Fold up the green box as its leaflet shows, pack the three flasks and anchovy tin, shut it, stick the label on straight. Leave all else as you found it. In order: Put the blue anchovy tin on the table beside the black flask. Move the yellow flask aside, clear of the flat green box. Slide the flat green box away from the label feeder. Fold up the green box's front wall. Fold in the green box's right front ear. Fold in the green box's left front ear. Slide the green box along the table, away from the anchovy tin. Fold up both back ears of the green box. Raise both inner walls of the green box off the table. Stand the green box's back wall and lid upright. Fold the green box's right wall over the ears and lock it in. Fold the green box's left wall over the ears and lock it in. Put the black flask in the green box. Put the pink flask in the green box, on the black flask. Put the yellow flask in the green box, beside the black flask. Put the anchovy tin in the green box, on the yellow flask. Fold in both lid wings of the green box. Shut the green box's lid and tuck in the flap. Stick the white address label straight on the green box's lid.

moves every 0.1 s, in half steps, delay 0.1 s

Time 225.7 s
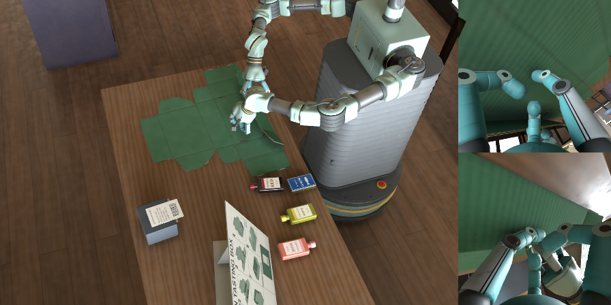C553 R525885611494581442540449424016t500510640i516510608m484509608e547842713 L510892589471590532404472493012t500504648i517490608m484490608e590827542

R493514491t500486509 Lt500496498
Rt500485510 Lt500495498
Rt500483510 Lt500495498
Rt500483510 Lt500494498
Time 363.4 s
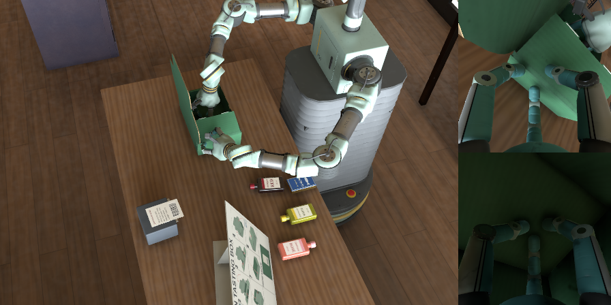C553 R478893597486599495467501595019t500483643i519510646m487507642e506814665 L486874550452553570511425565033t500525647i522489647m479488646e583836499

Lt500499500i498499499
hold
hold
L500502506488494499500t500504500i503497500m496498500
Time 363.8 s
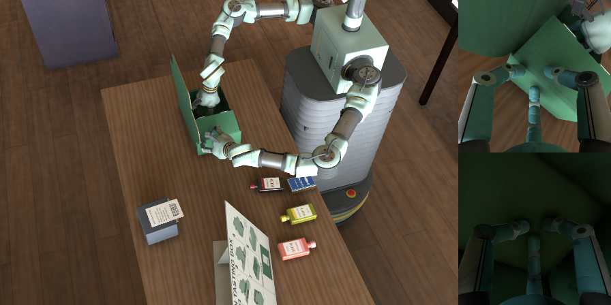C553 R478893597486599495467501595019t500483643i519510646m487507642e506814665 L485874551452553570511425565032t500524646i521488646m479488646e583836499

L497504510474490498500t500506500i505497500m494497500
L497506514464484499500i505498501m493496501
L497508516458482497500m496498500
L497508514458482495500t500502500m499500500
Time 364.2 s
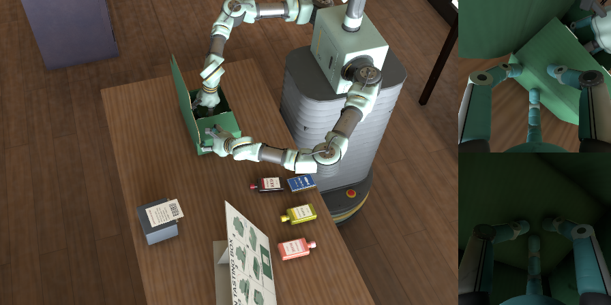C553 R478893597486599495467501595019t500483643i519510646m487507642e506814665 L485875551449561560507433574043t500529646i525485646m474485647e583832498

Re500512494 L497508514458482493500e467424518
L497510512461480489500
L497512512461478487500m501500500
L497514510461478485500
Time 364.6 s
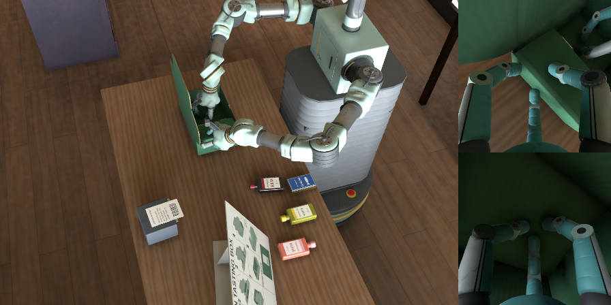C553 R478893597486599495467501595019t500483643i519510646m487507642e506814665 L484877553447574540497451587045t500531646i525485647m473485646e579821500

L495516510461478485500
L495518508461480483500t500499500
L495522508461480481500t500498500
L497526508461480479500t500499500i498501499m501501500
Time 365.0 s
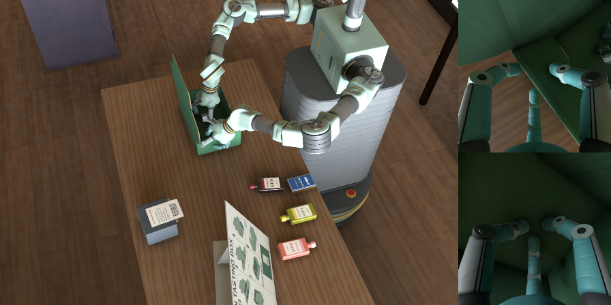C553 R478893597486599494467501595019t500483643i519510646m487506642e506814665 L484880553450585518484470594045t500532646i525485647m474485646e572811506

L497530508464480477500t500495499i493504498m506504498
L498536506466480477500t500494498i492505497m507504497
L498540506468482478500m506504498
L500544506471484480500t500494499i495504498m505503499
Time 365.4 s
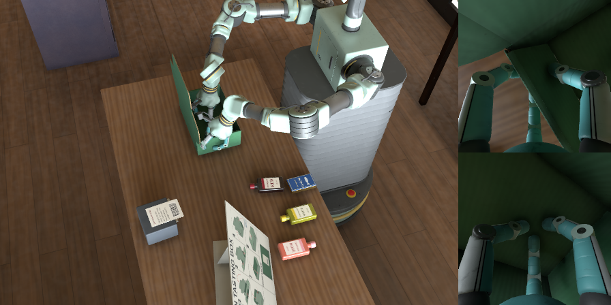C553 R478893597486599494467501595019t500483643i519510646m487507642e506814665 L483884554459591496472491596036t500530646i520487645m479487645e562806516

L500544506475488482500
L500534506t500497500i499502500m500501500
L502524504491496491500t500498500i501502501m497501501
Lt500498500i502502501m496501501
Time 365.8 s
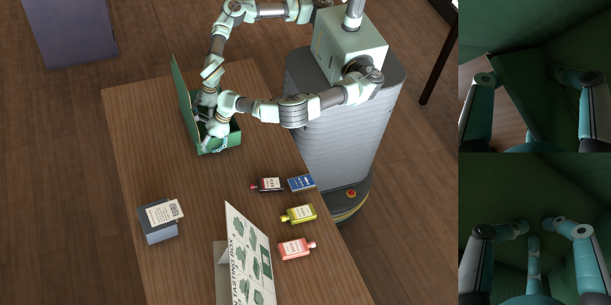C553 R478892598486599494467501595020t500482643i519510646m487506642e506814665 L483890554467593483466505594033t500529646i518487645m483487644e554805526

Lt500498500i502502501m496501501
Lt500498500i502501501
Lt500498500i502501501m497501501
Lt500491497i493506496m507506497
L504504500t500484495i485511492m515510493
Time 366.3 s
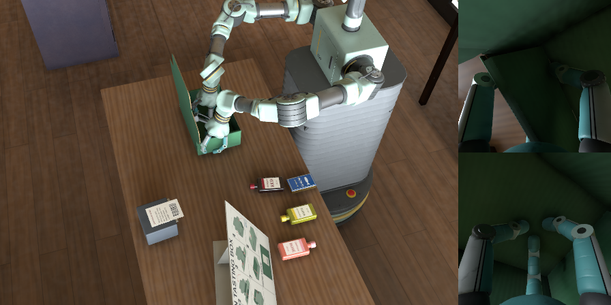C553 R478892598486599494467501595020t500482643i519510646m487506642e506814665 L483890554468593482466507594037t500531647i519486646m480486645e553805527

Lt500484494i485511491m515510492
L504502500t500482494i487511493m513510493
Lt500481493i491511494m508510495
Li492511494m507510495
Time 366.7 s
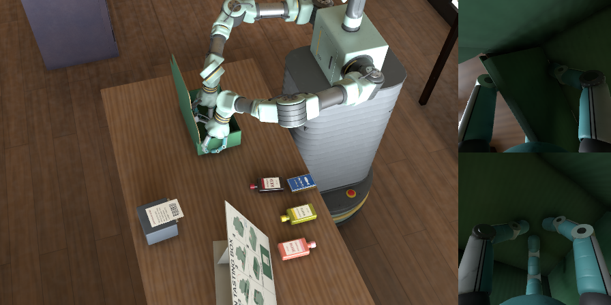C553 R478892597486599495467501595020t500482643i519510646m487506642e506814665 L483891554468593482466506594026t500529646i512488643m488488643e554805527

Lt500480492i491512494m508511495
Lt500480492i491513493m508512494
L502502502502500500500t500479491i490514492m509513493
L502500502504502500500i490515491m510513492
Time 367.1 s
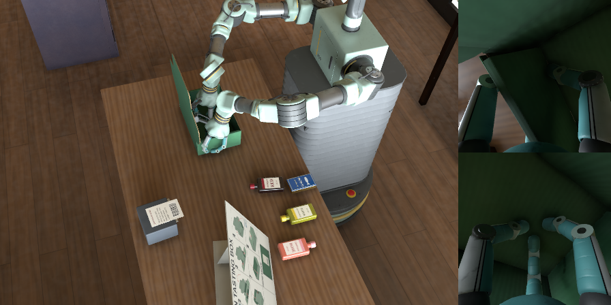C553 R478893597486599495467501595020t500482643i519510646m487507642e506814665 L483891553468593482465506594023t500526646i511489643m488489643e554805527

L504500502510504503500t500478490i487516490m512514491
L504496502514506503500i487515491m512514492
L504494502520508505500t500480491i487515491m512514492
L504492504521510508500t500482492i484512489m515512490
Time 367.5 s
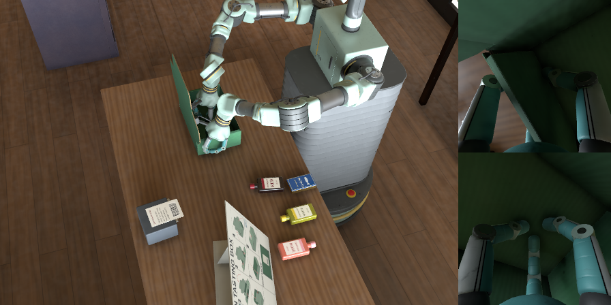C553 R478893597486599495467501595020t500483643i519511646m487507642e506814665 L484891552467593486467502594008t500517643i507494641m493493640e555806524

L502492504521510508500t500484493i482512487m517511488
L502492504521510508500t500484492i481513485m518512486
L500492504518508505500t500482490i481514484m519513485
L500492506514506505500t500481489i480515483m520514484
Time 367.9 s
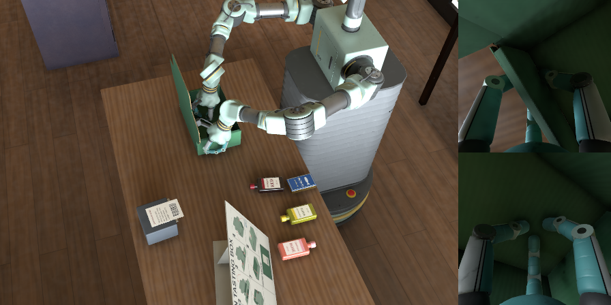C553 R478893597486599495467501595020t500483643i519511646m487507642e506814665 L484891552463593499472489595005t500514643i505494641m494494641e560810517

Lt500480488i479515482m521515483
Lt500479487i478516481m521515482
L499492508t500478487i477516480m522516481
Lt500477486i476517479m523516480
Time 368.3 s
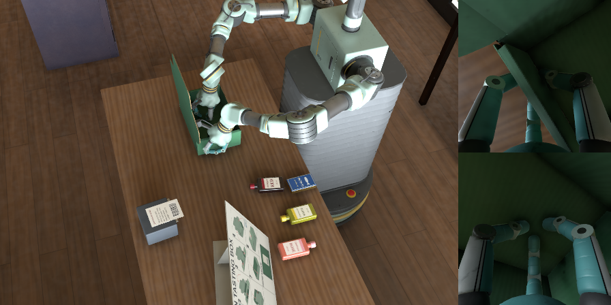C553 R478893597486599495467501595020t500483643i519511646m487507642e506814665 L484891552462592502473487595004t500514644i505494642m494494642e561811516

Lt500476485i475517477m524517478
Lt500475484i475518476m525517477
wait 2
L499494508496498502500
L499496508490496505500
L497496508483494507500
L497498508481494507500
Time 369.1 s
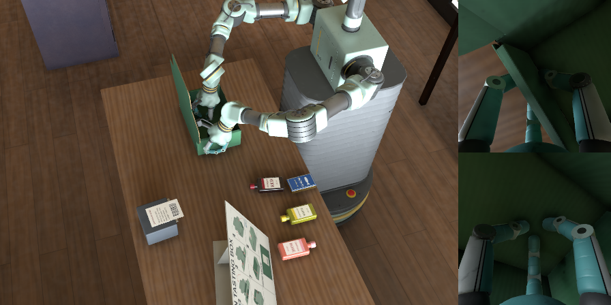C553 R478893597486599495467501595020t500483643i519511646m487507642e506814665 L484891552461592498471490595004t500514644i505494642m495494641e561810516

L497500508481494507500
L497502508481494509500
L498508506483494511500
L498512506485494511500e480500525
